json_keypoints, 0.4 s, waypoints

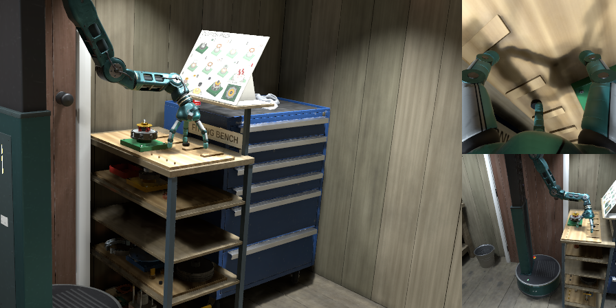R 501 -174 886, -3 -4 -100, -36 93 -2, 142, tips 0 -79 153, 69 40 153, -68 40 153. Base. Camera -1072 -1739 1395, 74 63 -24, 66 -75 6
{"arm": {"points": [503.8, -169.5, 1006.2, 529.9, -249.4, 888.3, 471.4, -98.2, 884.4], "thumb": [0.0, -79.3, 152.5], "index": [69.0, 39.9, 153.0], "middle": [-68.5, 39.5, 153.0]}, "base": [0.0, 0.0, 0.000]}

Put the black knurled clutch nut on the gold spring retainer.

{"arm": {"points": [516.6, -154.3, 1011.0, 547.4, -211.8, 891.3, 485.9, -97.8, 890.8], "thumb": [0.0, -65.9, 152.5], "index": [52.0, 29.8, 152.5], "middle": [-52.2, 29.9, 152.5]}}
